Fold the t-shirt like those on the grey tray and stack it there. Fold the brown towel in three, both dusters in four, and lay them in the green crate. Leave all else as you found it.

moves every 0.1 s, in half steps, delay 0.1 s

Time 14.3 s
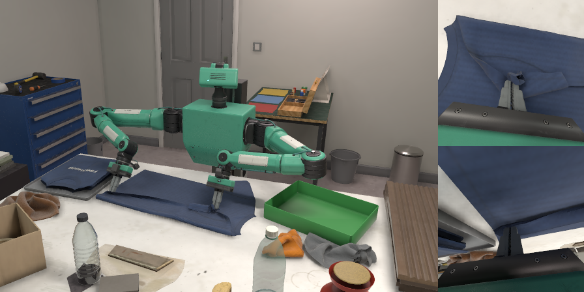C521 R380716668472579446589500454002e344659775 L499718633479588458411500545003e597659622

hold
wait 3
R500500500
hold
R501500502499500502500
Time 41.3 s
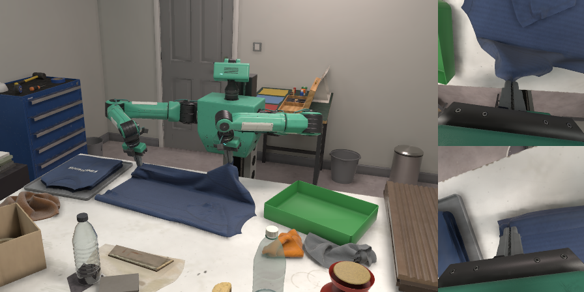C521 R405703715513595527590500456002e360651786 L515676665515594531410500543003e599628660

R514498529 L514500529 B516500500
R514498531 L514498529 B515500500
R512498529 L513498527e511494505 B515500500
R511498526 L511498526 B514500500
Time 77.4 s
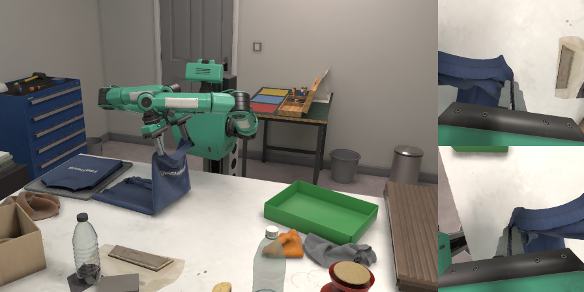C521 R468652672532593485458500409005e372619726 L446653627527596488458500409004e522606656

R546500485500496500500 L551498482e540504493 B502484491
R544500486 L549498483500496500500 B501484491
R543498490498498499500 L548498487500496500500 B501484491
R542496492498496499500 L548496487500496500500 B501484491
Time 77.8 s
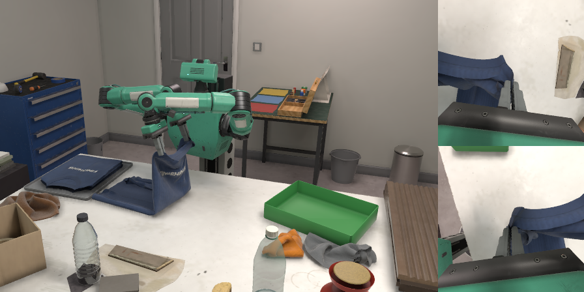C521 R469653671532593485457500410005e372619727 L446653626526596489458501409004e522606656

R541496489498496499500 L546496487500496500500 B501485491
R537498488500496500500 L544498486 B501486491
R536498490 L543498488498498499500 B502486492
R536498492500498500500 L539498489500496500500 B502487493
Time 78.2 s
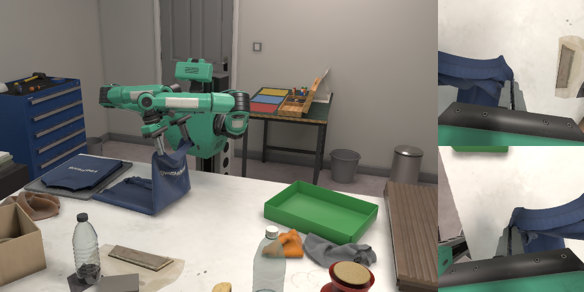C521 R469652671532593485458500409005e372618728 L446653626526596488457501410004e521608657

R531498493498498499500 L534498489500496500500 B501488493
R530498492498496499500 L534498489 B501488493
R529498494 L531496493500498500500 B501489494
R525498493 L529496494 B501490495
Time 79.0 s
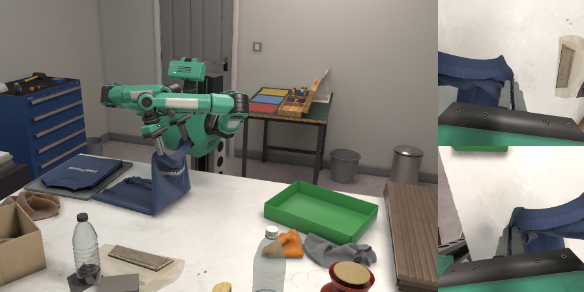C521 R468652672532593484457499409005e373618731 L445653627526596488457501410004e520609659

R511498499500498500500 L513498498500498500500 B500496498
R510496501 L510498501 B501497498
L506498502
L502498501 B500499499
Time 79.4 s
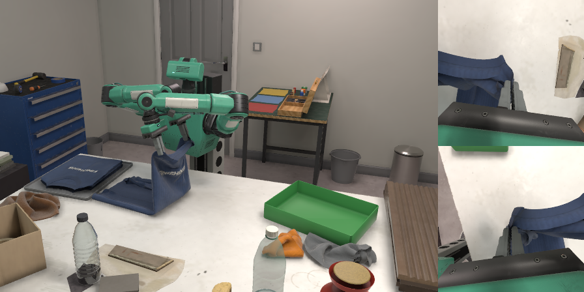C521 R468652672532593484458499409005e374618731 L445653627526596488458501409004e520609660

R501498502
R501498504
hold
hold
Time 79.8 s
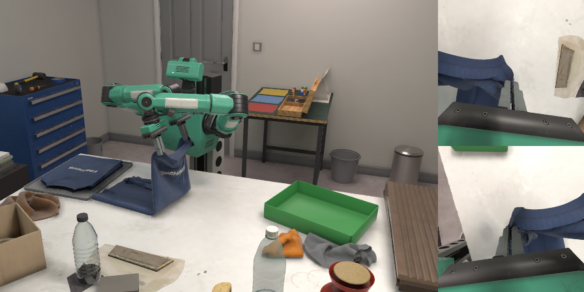C521 R468652672532593484458499409005e374618731 L445653627526596488458501409004e520609660

hold
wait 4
R494502507 L494502507
R489508509499500498500 L487508509e484490504
R480514513 L480514513499500498500e476480510
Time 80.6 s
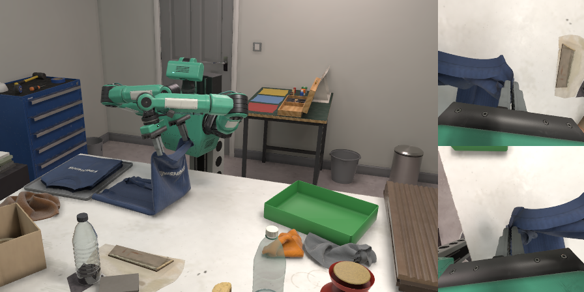C521 R467654672533593484457499409005e372619732 L444654627527596489458501409004e519608660

R475520515497500495500 L475518515497500495500e470488503
R470526518498500493500 L469524520e466500496
R465530521498500493500 L465530521497500497500
R460532521498500493500 L460534521497500495500
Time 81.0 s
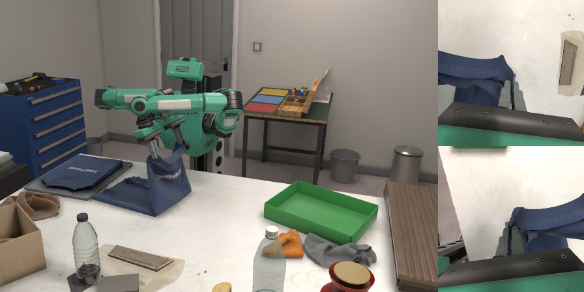C521 R460659675537591482457500410005e362624734 L437660631530595487458500409004e512607661

R458536523496500493500 L457534525497500495500
R455538524496500493500 L455536526497500495500
R455538526498500493500 L455538526497500495500
R455540526498500493500 L455538524497500495500
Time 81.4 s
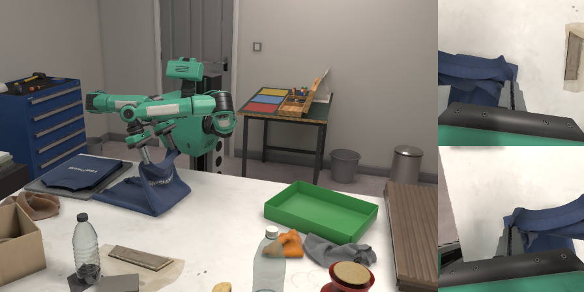C521 R450668680542589480457500410005e349631740 L428669636534593485458501409004e501609660

R455540524496500493500 L453540524497500495500
R455538524496500493500 L453538525497500495500
R455540526496500493500 L455540526497500495500
R455540524496500493500 L455538524497500495500e437516508
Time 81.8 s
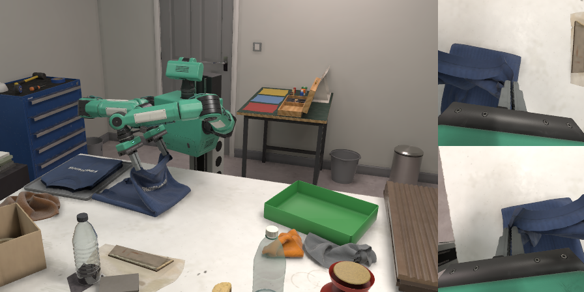C521 R440677685547585477457499410005e336640748 L417678641538591483458501409004e488612660

R455540524496500493500 L455538524497500495500
R455540524496498493500 L455538524497500495500
R456540522498498493500 L455540524497500495500
R456540522498500493500 L455540524497500495500
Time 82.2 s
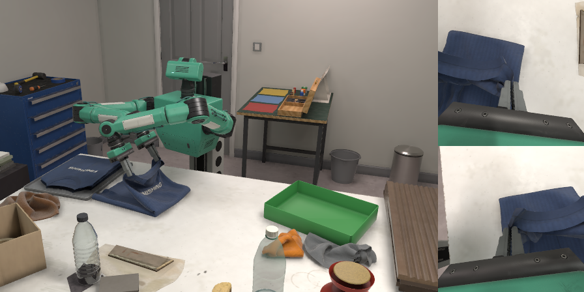C521 R430686690552582475458499409005e326650757 L407687645542589482458501409004e475616662

R458542523496500493500 L455542524497500497500
R458544523496500493500e466538552 L456542522497502497500
R458544523498500493500 L458544523497502495500
R456542522498500493500 L458544523497500495500
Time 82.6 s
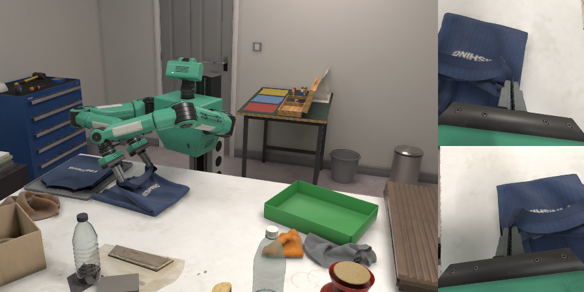C521 R420696694557578473458499409005e318659769 L397697650545587480457501410004e462623665

R458542523498500493500 L458540521
R460540521497500495500 L458538521499500498500
R463536520497500495500 L460536521497500495500
R463530520498500493500 L463532520
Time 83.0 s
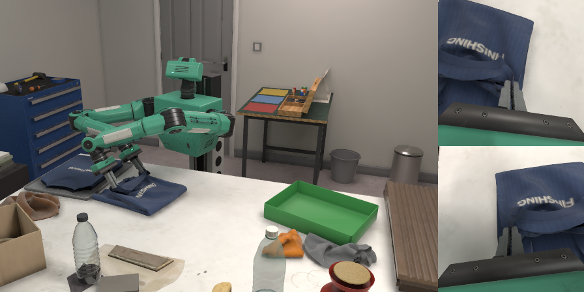C521 R410706699561574471458500409005e313667782 L386707655548585478458501409004e450631670

R463526518498500493500 L465526519499500498500
R468522516497500495500 L470522516499500498500
R473520515497500497500 L473518515497502497500
R476516511497500497500 L477514514
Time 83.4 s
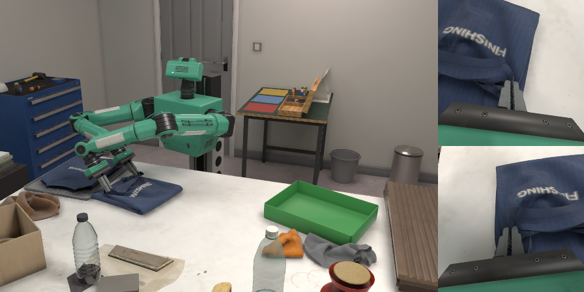C521 R403711702564571470458499409005e310673792 L380712658550583477458501409004e442637676

R480512511499500496500 L480512511499500498500
R483508509499500498500 L483510509
R485508508499500498500 L485508508
R489504507 L490504505498500499500
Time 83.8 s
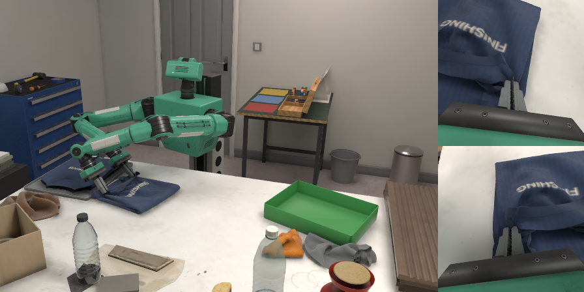C521 R398713704566569469458499409005e309675798 L375714660551583477458501409004e436641680

R494504505 L494502507
R499502504500500500500
L502500501
R502498501
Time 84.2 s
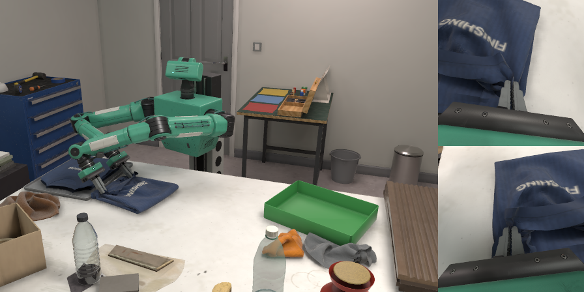C521 R397714705566568469458499409005e309676800 L374715661552582476458500409004e435642681

hold
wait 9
R498494501497500497500 L499494502499500496500
R494488505496500493500 L494488505497500491500
R489486507495500488500 L492486506493500488500
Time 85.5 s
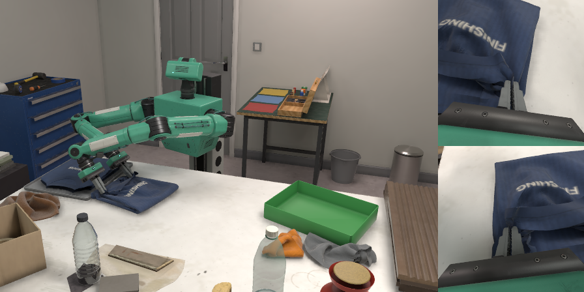C521 R396713705567567468458499409005e309676802 L374714661554581476458501409004e433643684

R489486507494500486500 L490488505493500488500
R488494507494500486500 L490494505495500490500
R488498507495500490500 L492498506494500492500
R488502507496500493500 L494502505496502493500
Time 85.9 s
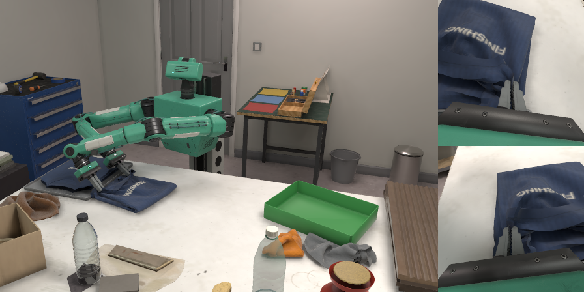C521 R393712707574558465458499409005e309680809 L371712662561575472458501409004e427648691

R491504508496500493510 L494504505497500495510
R499502510 L494502498
R504500514500500500518 L495498490500500500522
R508498515 L496498486e491532516
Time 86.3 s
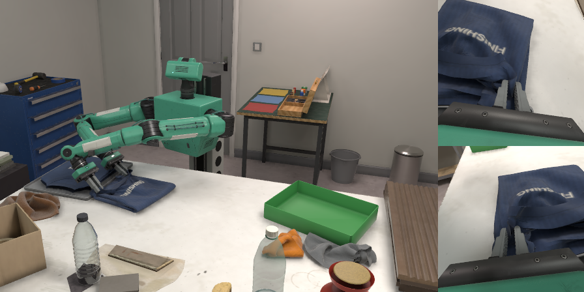C521 R391712709576554464458499409024e309681813 L368713662563572471458501409024e423652696

R510498516500500500514 L498500485500502500514e495540509
R510500516 L502500486e496534507
R506500514e498502508 L503500489499500502500e496526507
R498494512501500502500e498490508
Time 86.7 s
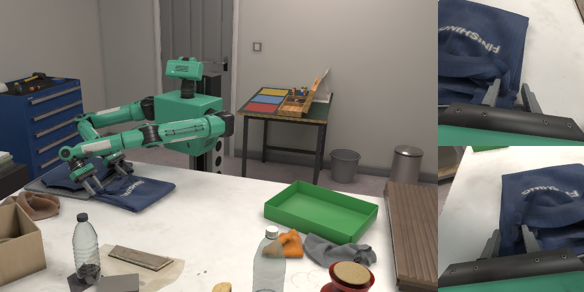C521 R393713712576554464457499409042e309681815 L367713659563572471457501410042e423658696

R493496508501500504500e498488506 L506498500
R494498505e499494502
L504498501
hold
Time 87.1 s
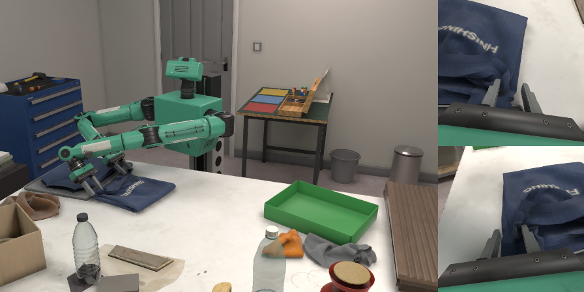C521 R391712713575556464457499409042e308679816 L367713659562573471458500409042e423658696

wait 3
L506498502
hold
hold
R501492502503500505500 L503492503501500502500
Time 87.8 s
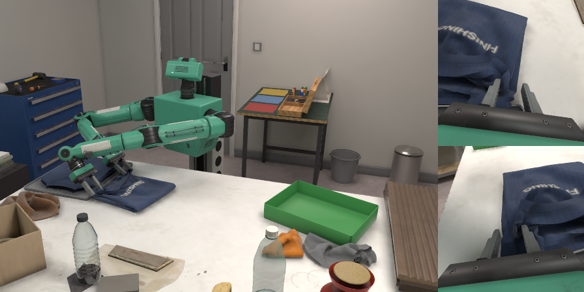C521 R391712713575556464457499409042e308679816 L367713659562573471458500409042e423658696

R499484504505500510500 L501484502502500507500
R499476504508500515500 L501476502505500512500
R499472504511500520500 L501472502508500515503
R501468502513500525500 L500468500509500519500
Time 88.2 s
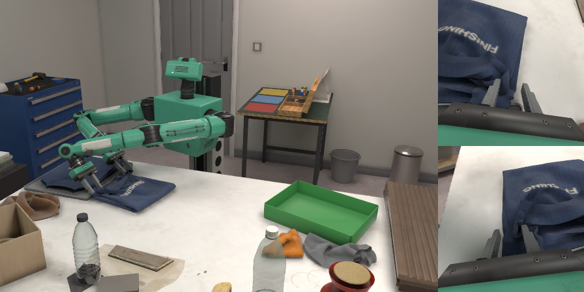C521 R391709714570563467457500410042e307673813 L367709659558577473457500410042e427652690

R504464501515500527500 L504466501508500521500
R512462495514498529500 L511462497510500522500
R524462490512498529500 L521460492511500524500
R536464484512500529500 L536462486511500524500
